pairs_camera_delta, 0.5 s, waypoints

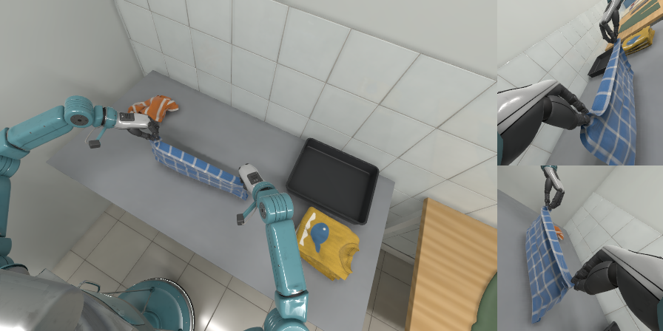R -15 52 747, -16 22 96, -32 -93 16, 0, tips 9 45 124, 20 49 125, 5 52 127. L -336 -102 802, 20 39 90, -93 37 5, 0, tips 17 -42 125, 22 -56 127, 3 -46 124. Base. Camera 1692, 7 -47 -88

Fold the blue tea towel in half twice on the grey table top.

R: position x=-27 y=+65 z=+21 rotation rx=-4.6 ry=+1.3 rz=-1.0 thumb thumb_x=+8 thumb_y=+20 thumb_z=-8 index index_x=+0 index_y=-14 index_z=-7 middle middle_x=+0 middle_y=-10 middle_z=-5 | L: position x=-27 y=+64 z=+22 rotation rx=-1.6 ry=-4.3 rz=+2.2 grip=+1 thumb thumb_x=+1 thumb_y=-29 thumb_z=-14 index index_x=-2 index_y=+22 index_z=-10 middle middle_x=+2 middle_y=+7 middle_z=-4 | base forward=+0 left=+0 turn_left=+0.0
